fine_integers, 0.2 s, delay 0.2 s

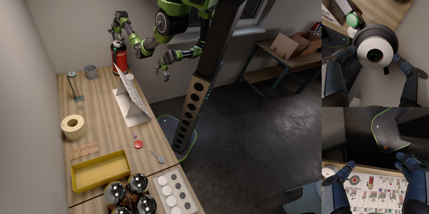R 224 -45 169, 0 0 -100, -94 33 0, 92, tips 0 -55 146, 12 54 147, -12 54 147. L 673 -56 302, 0 1 -100, 97 -22 0, 81, tips 0 49 145, 12 -49 147, -12 -49 147. Base. Camera -264 960 1041, 27 -61 -74, -85 -51 11
22373,-4511,16900,18179,-25610,-33,9169,0,-5520,14555,1152,5361,14671,-1152,5357,14668,67280,-5572,30223,-24518,-19541,-47,8149,0,4915,14540,1151,-4940,14705,-1152,-4949,14706,0,0,0

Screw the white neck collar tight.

22361,-4526,16904,18175,-25605,-16,9192,0,-5543,14553,1152,5359,14639,-1151,5391,14665,67332,-5624,30014,-13971,-28150,6,8876,0,5451,14542,1151,-5185,14722,-1152,-5149,14706,-2,-8,-3
